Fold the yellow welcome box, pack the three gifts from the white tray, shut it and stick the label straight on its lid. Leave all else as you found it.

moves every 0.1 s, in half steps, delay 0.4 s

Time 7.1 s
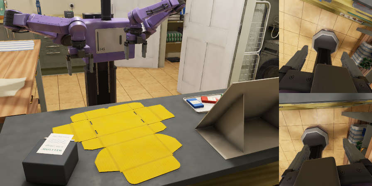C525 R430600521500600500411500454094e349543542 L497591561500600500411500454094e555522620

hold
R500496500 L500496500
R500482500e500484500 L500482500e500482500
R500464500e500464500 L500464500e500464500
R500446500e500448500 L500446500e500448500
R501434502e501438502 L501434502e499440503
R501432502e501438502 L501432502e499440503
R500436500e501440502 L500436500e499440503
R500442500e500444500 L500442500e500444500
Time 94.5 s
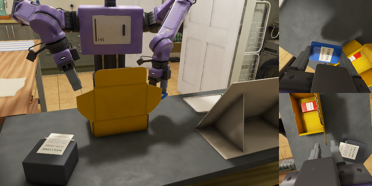C525 R450579427530595508531498405030e387527493 L516608471500600501433501426078e549507530

L367508442498536501500
L391506454
L420504465
L450502479498500501500
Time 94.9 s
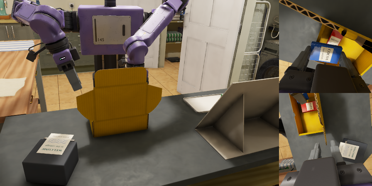C525 R450578427530595508531498405030e387527493 L495608462500600501410501456078e538515521

hold
L493500495
hold
hold
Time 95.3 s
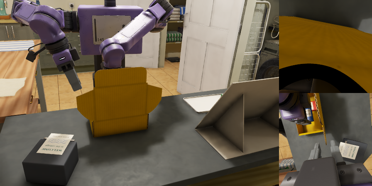C525 R450579427530595508531498405030e387527493 L476609453500600501404501471078e522524516

hold
L500522500e504518495
L500546500
L500568500
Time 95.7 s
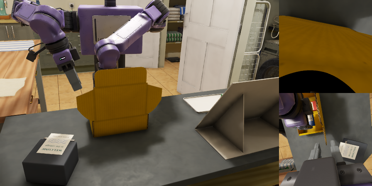C525 R450579427530595508531498405030e387527493 L472610452500600500405500470078e519526516

L500574500
L500576500
L500572500
L499558503
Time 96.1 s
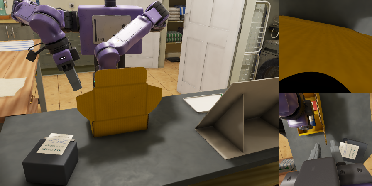C525 R450578427530595508531498405030e387527493 L472614452500600501405500470078e519528515

L501540502498500501511
L500520500
hold
hold
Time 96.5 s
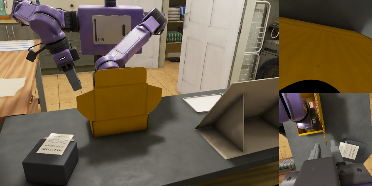C525 R450579427530595508531498405030e387527493 L472626452500600501405500470078e517535514

L500494500
L500470500
L504438503
L515398508e532430508
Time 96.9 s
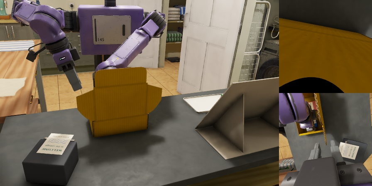C525 R450578427530595508531498405030e387527493 L472630452500600500405500470089e517538513

L535376515e555410518
L575392535e587404526
L616428552e613410537
L647466567502500499500e632424548
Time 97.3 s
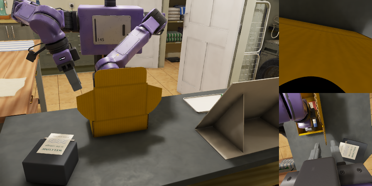C525 R450579427530595508531498405030e387527493 L473622452500600500405500470089e518532514

L661486573e635438557
L662496574e632454565
L663498576e628464574
L661502577502502499500e625478581
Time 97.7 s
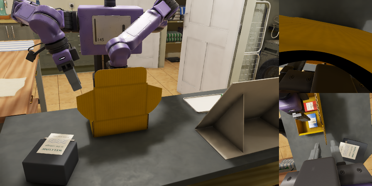C525 R450579427530595508531498405030e387527493 L485608457500600499405499470089e529520517

L661504577502504499496e620488588
L661510577502506499500e613500594
L663512576502508499496e608510601
L663514576e602520606
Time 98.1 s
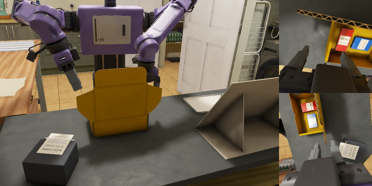C525 R450579427530595508531498405030e387527493 L514607470500600499405500470089e556510531

L663514576502506499496e594530613
L661514577502506499500e586538619
L661514577502508499496e577548622
L661514577502508499500e568562623
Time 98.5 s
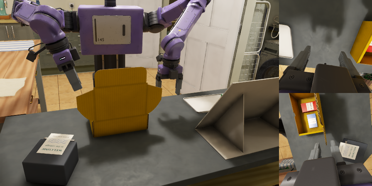C525 R450579427530595508531498405030e387527493 L537608481500600499404499473081e570510543

L663516576502508499496e558572626
L663516576e547586627
L660516575502506499496e535604617
L638516567504506498500e521590595
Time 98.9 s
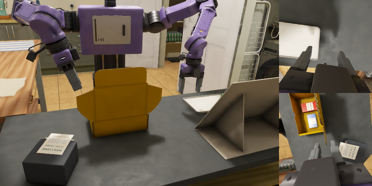C525 R450578427530595508531498405030e387527493 L567610495499600499403499477073e588518567

L610516557504506498496e499500546
L593514548504506498500e484428504
L592508546503504496496e476398488
L599504545501504497500e477420487
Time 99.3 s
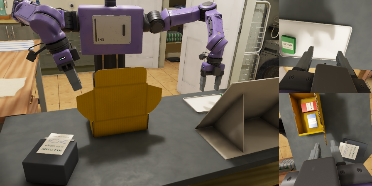C525 R450579427530595508531498405030e387527493 L590612505499600499402499480065e594529583

L596504544499504498497e482444487
L582504538499506498500e486462487
L557504526e491476487
L530502514500504500500e494486489
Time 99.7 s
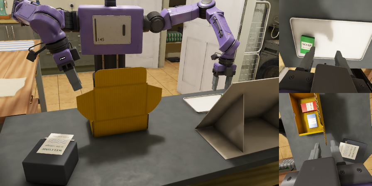C525 R450579427530595508531498405030e387527493 L607614514499600500401499484057e592523588

Le497494495
hold
hold
hold
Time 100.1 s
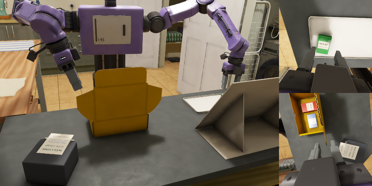C525 R451578428530595508531498405030e387527493 L618615519500600500401500486054e591518586

L500526500e500500484
L498550501e500500466
L498572501e501508454
L498576501e504520461
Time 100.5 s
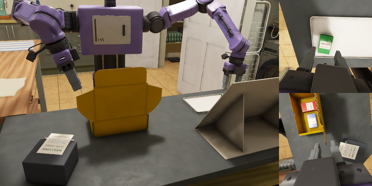C525 R450579427530595508531498405030e387527493 L619615519499600500401499487054e590517585

L500562500e507526476
L501544502499502498496e507522487
L501522502e505514497
L499510503500500500496e502506499
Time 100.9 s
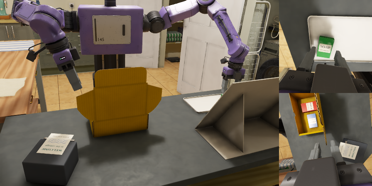C525 R450579427530595508531498405030e387527493 L618624519499600500401499487054e590519580

L499502498500500500496
L499500498500500500496
L500500500500500500496
hold
